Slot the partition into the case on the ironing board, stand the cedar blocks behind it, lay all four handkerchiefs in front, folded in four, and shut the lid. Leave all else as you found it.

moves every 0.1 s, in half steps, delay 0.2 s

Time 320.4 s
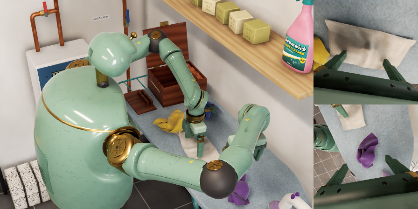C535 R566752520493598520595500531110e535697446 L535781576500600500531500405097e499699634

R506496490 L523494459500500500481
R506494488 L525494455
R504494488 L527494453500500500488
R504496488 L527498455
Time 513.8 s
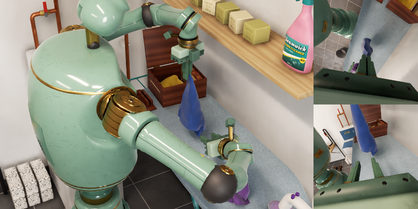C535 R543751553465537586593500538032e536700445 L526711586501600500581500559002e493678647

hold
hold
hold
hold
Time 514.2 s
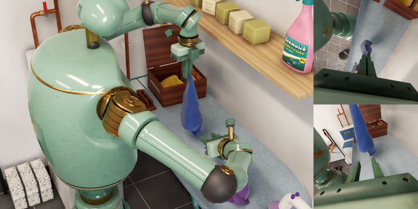C535 R543751553465537586593500538032e536700445 L526710586500600500584500554002e493676647

hold
hold
hold
hold
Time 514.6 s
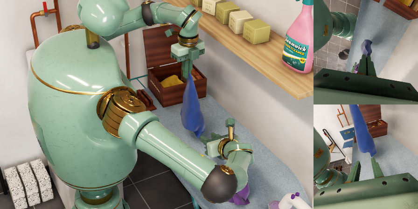C535 R543751553465537586593500538032e536700445 L526710586500600500584500554002e493676647

hold
hold
hold
hold
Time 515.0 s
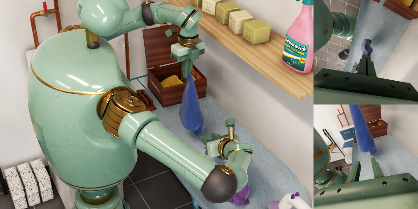C535 R543751553465537586593500538032e536700445 L526710586500600500584500554002e493676647

hold
hold
hold
hold
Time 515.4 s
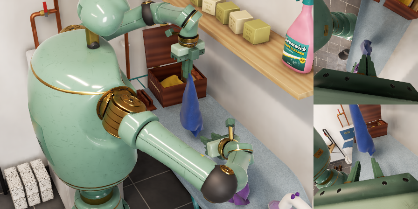C535 R543751553465537586593500538032e536700445 L526710586500600500584500554002e493676647

hold
hold
hold
hold
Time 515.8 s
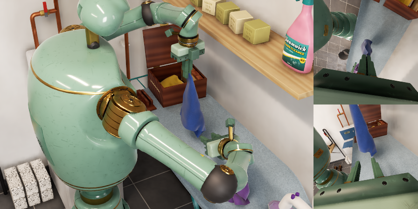C535 R543751553465537586593500538032e536700445 L526710586500600500584500554002e493676647

hold
hold
hold
hold
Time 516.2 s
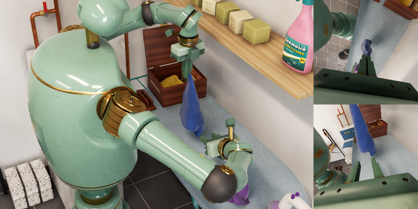C535 R543751553465537586593500538032e536700445 L526710586500600500584500554002e493676647

hold
hold
hold
hold
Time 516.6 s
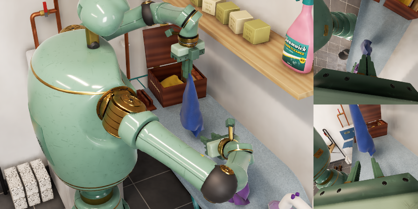C535 R543751553465537586593500538032e536700445 L526710586500600500584500554002e493676647

hold
hold
hold
hold
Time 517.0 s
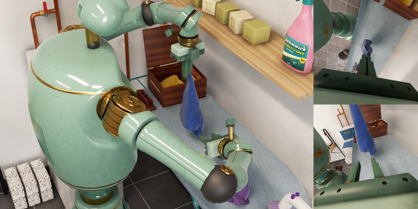C535 R543751553465537586593500538032e536700445 L526710586500600500584500554002e493676647

hold
hold
hold
hold
hold
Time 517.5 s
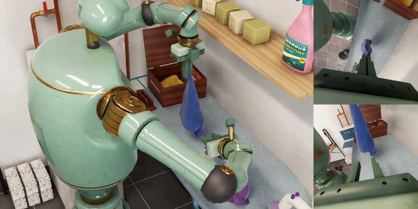C535 R543751553465537586593500538032e536700445 L526710586500600500584500554002e493676647

hold
hold
hold
R502498510500494500500 L498500500500506500500
R505498520502486500500 L498500500500512500500
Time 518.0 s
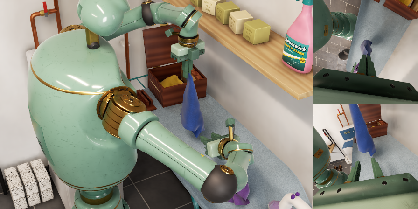C535 R543751553465537586593500538032e536700445 L526710586500600500584500554002e493676647

R507498526502480502500 L500500500500520500500e500498500
R507498528502478502500 L500500500500524500500
R507496532504476502500e534504557 L500498500500530498500
R509496534504472502500 L498498500500534498500
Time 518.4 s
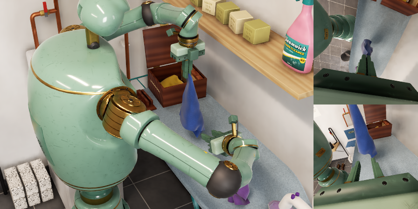C535 R544750557455536582588501548032e539702451 L526710586500600500590500544002e493677647

R509496538504470502500 L498500502500536500500
R507496542502470502500 L500500500500538500500
R503492546502470502500 L500500500500538500500
R497488548502470502497 L498498500502538500500
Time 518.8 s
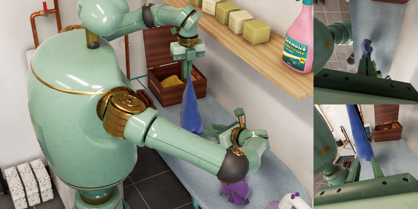C535 R546750564439533572576500565032e546703465 L526710586500600500598500521002e493679647

R493488548502472502500 L498498500500538500500
R495488544502476500500 L498500500500536500500
R495490538502478500500 L500500500500530500500
R495492534502480502500 L500498500500526498500e500500500
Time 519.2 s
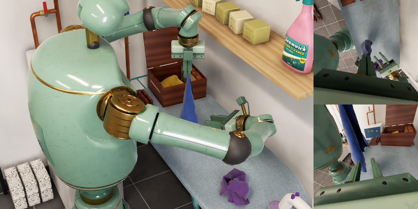C535 R546747574424531557560500580029e551704484 L526710586500600500600500492002e494681646

R497494530500484502500 L498498498500520500500
R497494524500486500500 L498498500500516500500
R498496514
hold
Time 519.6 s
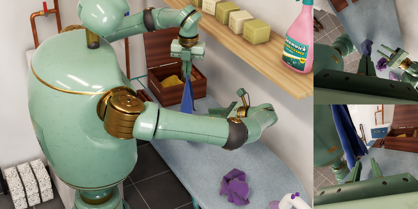C535 R546746581417529547549500587029e552705499 L526710586500600500597500475002e494682645

R498498500500500500500 L498500498
hold
hold
hold
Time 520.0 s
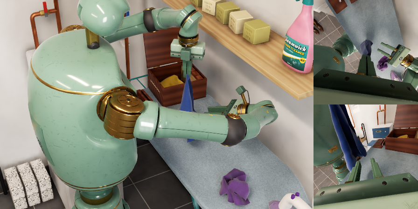C535 R545746583416530545547500588029e551704503 L526710586500600500596500473002e494683645

hold
hold
hold
hold
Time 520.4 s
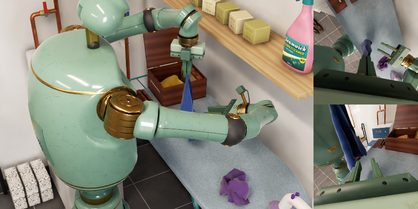C535 R545746583416530545547500588029e551704503 L526710586500600500596500473002e494683645

hold
hold
hold
hold
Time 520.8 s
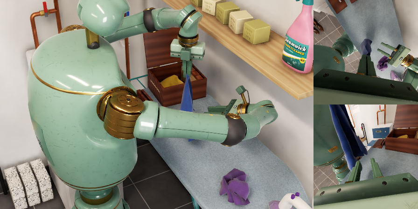C535 R545746583416530545547500588029e551704503 L526710586500600500596500473002e494683645

hold
hold
hold
hold
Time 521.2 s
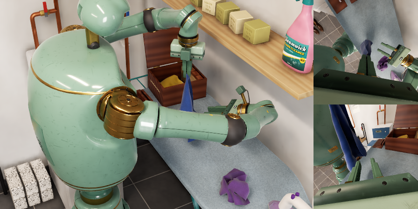C535 R545746583416530545547500588029e551704503 L526710586500600500596500473002e494683645

hold
R494500500504496496500
R490498502510494492497
R486498504514492488500
R484498504516490486500
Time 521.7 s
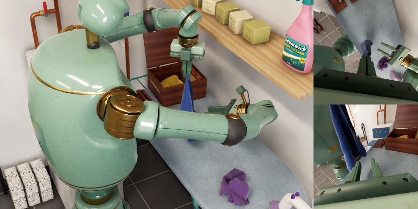C535 R545746583415530544546499589029e551704503 L526710586500600500596500473002e494683645

R480498507518488486500
R480498507518488484497
R476500507518490484500
R476502509516492486500
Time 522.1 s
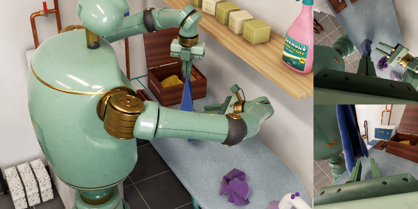C535 R542745584415533542539484591026e552704503 L526710586500600500596500473002e494683645

R472506511510494492500
R472508513
R474510513
R478508511
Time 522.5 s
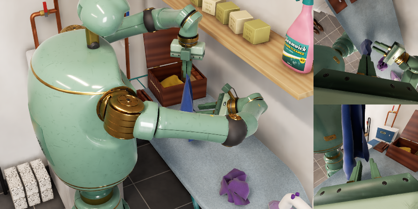C535 R537746586416537540531471591023e552704502 L526710586500600500596500473002e494683645

R486504504
hold
hold
hold
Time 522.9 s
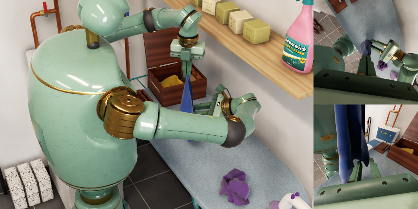C535 R532748588416537540530471591023e551705503 L526710586500600500596500473002e494683645

R496500504500500500497
R494502506
R494500504500500500480
hold
hold
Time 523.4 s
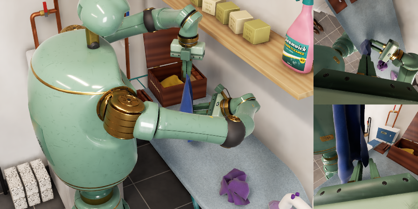C535 R532748588416537540530471591020e551706503 L526710586500600500596500473002e494683645

hold
hold
hold
hold
